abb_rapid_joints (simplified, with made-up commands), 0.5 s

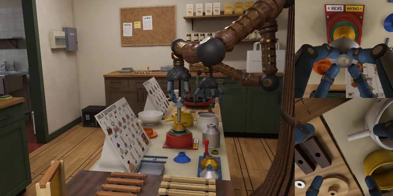R joints 50 -15 -26 125 -7 -112 -49, 399 -350 920, -1 0 -100, 93 36 -1, 148, tips 0 -84 179, 84 0 179, 0 84 179, -83 0 179. L joints 45 60 -99 115 59 -95 27, 552 103 1034, 0 0 -100, -72 69 0, 30, tips 0 24 179, 25 0 178, 0 -25 178, -25 0 178. Torso joints 553. Base. Camera 382 1612 1337, 22 -96 -19, -98 -22 -3
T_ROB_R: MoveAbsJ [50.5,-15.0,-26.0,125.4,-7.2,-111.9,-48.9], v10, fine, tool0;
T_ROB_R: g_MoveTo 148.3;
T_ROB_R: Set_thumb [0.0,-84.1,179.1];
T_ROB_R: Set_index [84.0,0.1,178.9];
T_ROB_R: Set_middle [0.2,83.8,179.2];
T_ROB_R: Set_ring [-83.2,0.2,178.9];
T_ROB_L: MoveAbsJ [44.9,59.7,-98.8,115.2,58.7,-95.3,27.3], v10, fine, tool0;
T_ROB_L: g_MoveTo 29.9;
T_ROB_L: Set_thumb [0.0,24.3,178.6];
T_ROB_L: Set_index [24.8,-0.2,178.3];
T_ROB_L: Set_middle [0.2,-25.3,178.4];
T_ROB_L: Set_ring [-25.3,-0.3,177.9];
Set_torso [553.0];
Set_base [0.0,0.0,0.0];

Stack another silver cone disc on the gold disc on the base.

T_ROB_R: g_MoveTo 148.9;
T_ROB_R: Set_thumb [0.0,-84.4,179.1];
T_ROB_R: Set_index [84.1,0.1,178.8];
T_ROB_R: Set_middle [0.2,84.2,179.2];
T_ROB_R: Set_ring [-83.6,0.3,178.9];
T_ROB_L: MoveAbsJ [45.5,57.1,-102.1,111.8,54.9,-92.0,25.3], v100, fine, tool0;
T_ROB_L: g_MoveTo 15.0;
T_ROB_L: Set_thumb [0.0,20.2,176.7];
T_ROB_L: Set_index [19.4,-0.2,175.5];
T_ROB_L: Set_middle [0.0,-18.9,175.2];
T_ROB_L: Set_ring [-21.4,-0.9,176.0];
Set_base [0.1,0.1,0.0];
